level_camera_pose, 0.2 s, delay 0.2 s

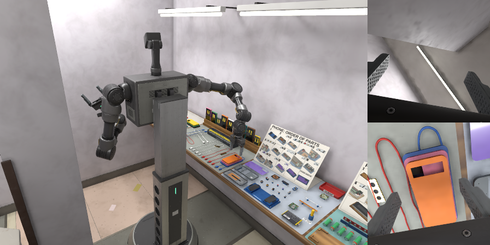R 406 872 1494, 0 100 0, 56 0 -83, 85. L -583 419 1427, -49 -83 -26, 87 -50 -4, 110. Base. Camera 1790, 1 40 92, 100 -2 0
R602718624500600500556500417085 L354605607451417474587450496110 B500500500

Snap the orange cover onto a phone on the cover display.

R596726619500600500555500417085
